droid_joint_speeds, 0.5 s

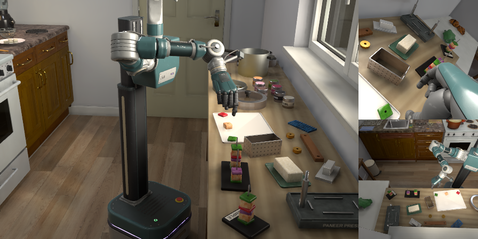R joints 128 52 -121 110 73 -80 96, 568 -232 999, 7 8 -99, 78 -62 1, 30, tips 15 16 124, 15 78 125, 6 44 74, -10 40 66, -22 39 59. Torso joints 587. Base. Camera 1142 -1424 1500, -51 77 -38, 83 56 1

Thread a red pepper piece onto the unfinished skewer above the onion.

[0.00, -0.31, 0.15, 0.51, 0.06, -0.03, 0.42, 0.69, 0.000, 0.000, 0.000, 0.000, 0.000, 0.000, 0.000, 0.000, 0.000, 0.000, 0.000, 0.000, 0.000, 0.000, 0.000, -0.001, 0.000, 0.000, 0.000]
